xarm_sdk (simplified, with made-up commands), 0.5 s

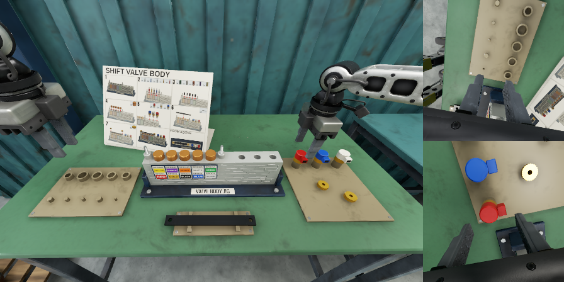R 458 -346 106, 0 1 -100, -99 13 0, 63. L 437 275 201, 1 0 -100, 99 -12 1, 30. Base. Head -8 40. Camera 124 -12 441, 76 -10 -64, -13 -99 0
right.set_servo_cartesian([458.4, -346.3, 106.3, -179.9, 0.3, -97.4])
right.set_gripper_position(488)
left.set_servo_cartesian([436.5, 274.9, 200.7, 179.5, -0.1, 82.9])
left.set_gripper_position(235)
base.move(0.0, 0.0, 0.0)
head.move(-7.7, 39.9)

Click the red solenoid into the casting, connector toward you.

right.set_servo_cartesian([458.2, -352.3, 104.1, -179.8, 0.1, -97.4])
left.set_servo_cartesian([436.4, 275.0, 200.6, 179.5, -0.1, 82.8])
